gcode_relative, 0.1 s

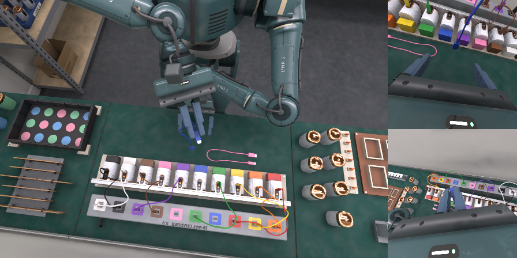R 457 45 405, 69 33 -65, 43 -90 0, 11. L 343 28 84, 79 2 -62, 3 -100 0, 100. Base. Camera 606 63 825, -34 -5 -94, -13 99 -1

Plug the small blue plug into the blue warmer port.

T1 G91 G1 X0.0 Y0.0 Z0.0 A0.0 B0.0 C0.0 S0.0
